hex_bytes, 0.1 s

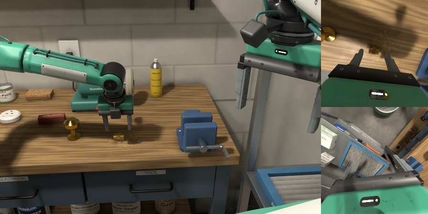R 188 236 437, 0 100 0, -75 0 66, 110. L -147 538 892, -1 97 24, 100 0 7, 66. Camera 597, 0 46 89, 100 0 0

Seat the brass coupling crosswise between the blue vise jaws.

8008008008008008000007E87FD882800800800666
